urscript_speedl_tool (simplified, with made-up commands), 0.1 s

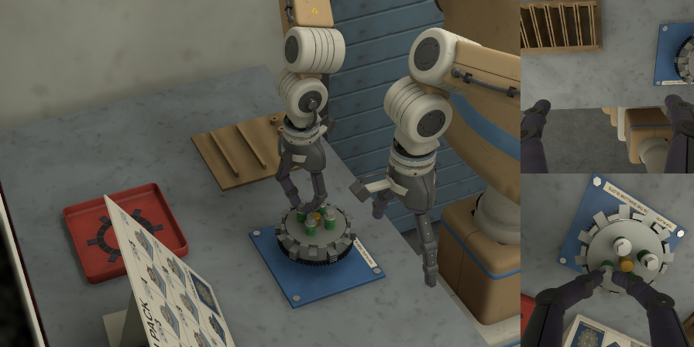R 44 1006 1122, 1 100 0, 75 -1 -66, 7, tips 0 -12 146, 0 12 147. L 181 879 890, 0 100 0, -39 0 92, 126, tips 0 75 146, 0 -74 147. Base. Camera 1128, -2 64 77, 100 3 0

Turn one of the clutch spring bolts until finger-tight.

right: speedl(in_tool([0.006, 0.007, -0.047, -0.01, 0.01, -0.19]), a=5)
right: rq_move(229)
right: set_thumb([0.000, -0.025, -0.002])
right: set_index([0.000, 0.023, 0.001])
left: speedl(in_tool([0.000, 0.000, 0.000, 0.00, 0.00, 0.00]), a=5)
left: rq_move(0)
left: set_thumb([0.000, 0.000, 0.000])
left: set_index([0.000, 0.000, 0.000])
set_base([0.000, 0.000, 0.00])
